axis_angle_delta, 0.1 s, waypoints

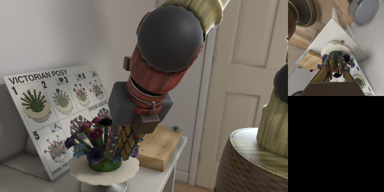R 465 209 161, 32 -47 -82, 84 55 2, 16. Base. Camera 368 640 390, 11 -96 -25, -99 -13 7

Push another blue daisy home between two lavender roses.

position: -1.0 -0.1 4.0; rotation: 0.73 0.03 -0.68 0.2; gripper: 1.6
base: 0.0 0.0 0.0
